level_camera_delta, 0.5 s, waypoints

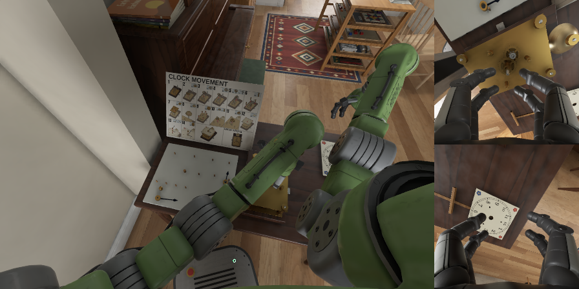R 484 546 473, 0 100 0, -21 0 98, 69, tips 18 -43 146, 18 43 147, -18 43 147, -18 -43 147. L 196 589 276, 0 100 0, 61 0 79, 39, tips 18 29 147, 18 -26 147, -18 -22 147, -18 22 146. Base. Camera 751, 0 82 57, 100 0 0

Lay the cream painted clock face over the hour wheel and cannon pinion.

R500500500500500500501i500500500m500500500r500500500 L431489552499396500531t500514500i500484500m500479500r500520500 B500500500
